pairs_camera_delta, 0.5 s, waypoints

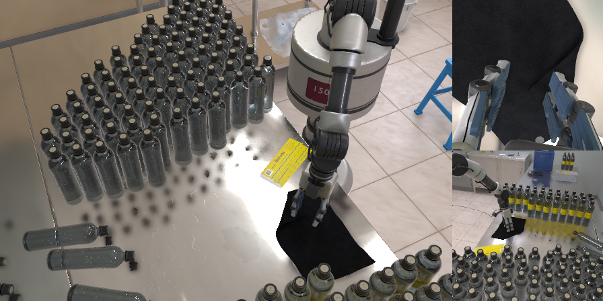R 229 172 1287, -10 73 68, -87 -39 29, 51. Camera 2032, -1 -66 -75

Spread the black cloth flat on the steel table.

position x=-10 y=-13 z=+8 rotation rx=+6.4 ry=-3.9 rz=-13.3 grip=-6
